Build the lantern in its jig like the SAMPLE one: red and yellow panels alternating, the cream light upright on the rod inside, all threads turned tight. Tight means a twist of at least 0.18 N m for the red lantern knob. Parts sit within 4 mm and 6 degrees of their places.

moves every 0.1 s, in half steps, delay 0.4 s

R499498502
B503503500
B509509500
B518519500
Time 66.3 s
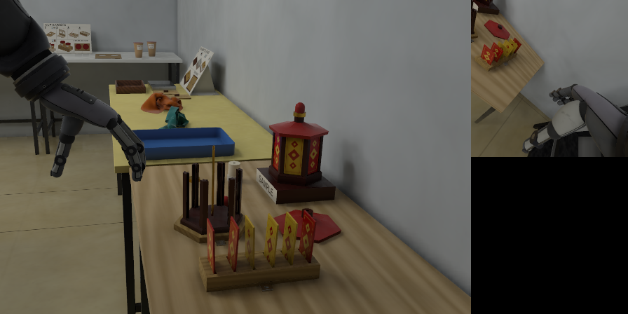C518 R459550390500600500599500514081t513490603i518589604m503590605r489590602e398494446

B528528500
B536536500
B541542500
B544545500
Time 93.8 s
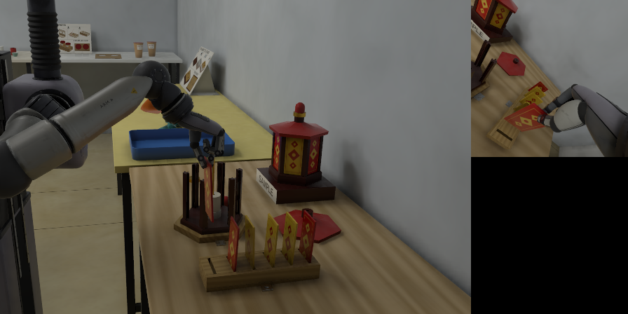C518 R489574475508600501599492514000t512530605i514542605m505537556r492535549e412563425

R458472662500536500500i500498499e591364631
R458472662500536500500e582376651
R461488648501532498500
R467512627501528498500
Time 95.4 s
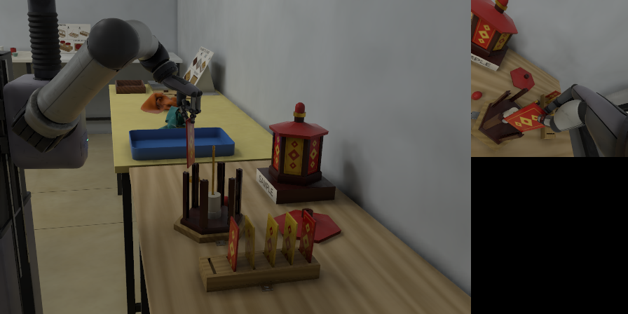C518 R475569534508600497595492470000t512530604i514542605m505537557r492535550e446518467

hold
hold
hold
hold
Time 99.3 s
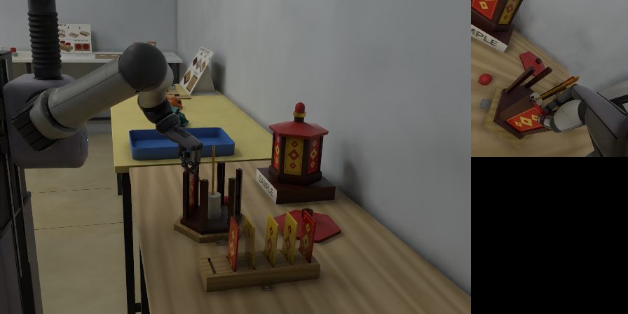C518 R475601534505600499593495463000t512528605i514544606m505537557r492535550e457529474

R552468381499468497500t501500500i500504499m500500504e422552338
R559488362498464499500t500501500i500502500r500500502e408580332
R562500354499462497500
R562506353499460497500t500499500m500500501r500500501
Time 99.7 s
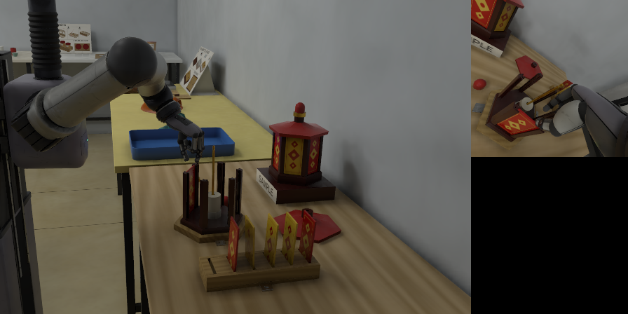C518 R477592531505600499594495465009t512523604i513553606m505537558r492534552e453526469

R564508353497460497500
R565510351497460497500
R565510351497460497500
R564512355497460497500
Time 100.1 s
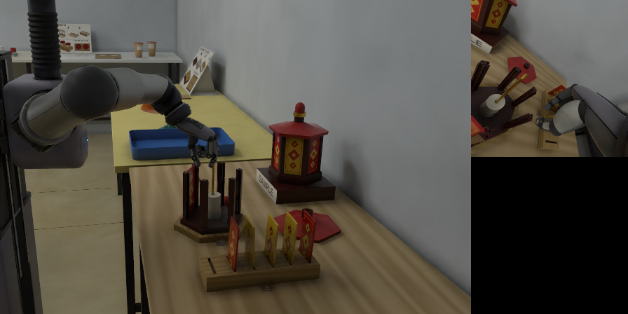C518 R485589513506600500598495481009t513524604i513555605m505537562r492534555e441536444

R555522371497464497500
R544536395497472497500
R530550428499480497500
R517552460
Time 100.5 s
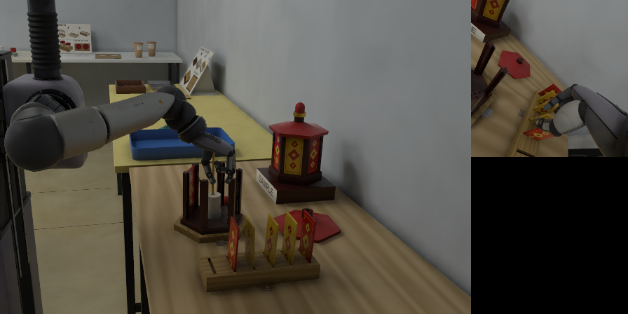C518 R496591487506600501600494505010t513523604i513555606m505537562r492534555e423554428

R508538484
hold
R500508500
hold
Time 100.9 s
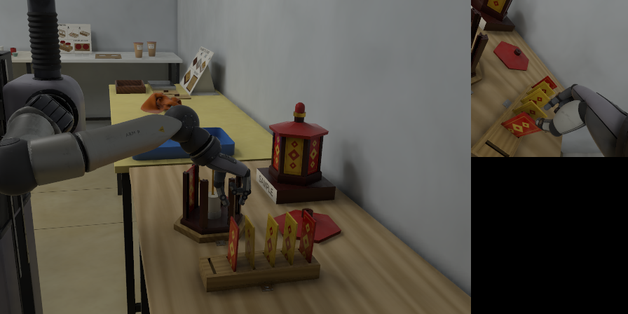C518 R503596471507600502598492520010t513523604i513555606m505537562r492534555e415563425

R499500502
hold
hold
hold
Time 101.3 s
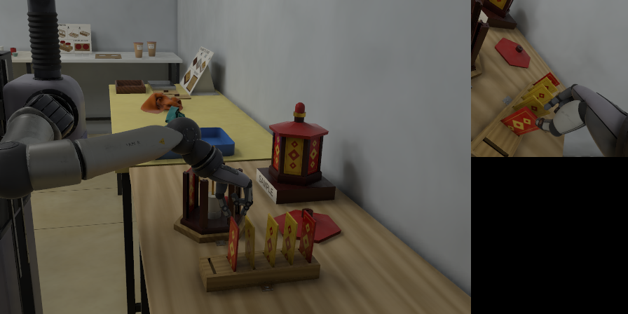C518 R504600469508600502597492522010t513523604i513555606m505537562r492534555e414565425

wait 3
R499514502
R499530502
R499538502
R499536502t500504500i500495500
R499524502t500505500i500494500
R499514502i501494500
